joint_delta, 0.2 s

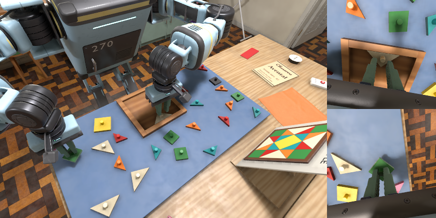R joints 119 66 -90 117 -89 91 -128, 443 -328 77, 0 -1 -100, -1 -100 1, 11. L joints 120 12 -91 92 -87 89 -103, 478 -7 81, 0 0 -100, -6 -100 0, 22. Torso joints 396. Base. Camera 786 -258 578, -48 40 -78, 60 80 4

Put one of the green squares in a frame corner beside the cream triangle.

R512454515503520519588489 L502547503521501505477500 B500500500
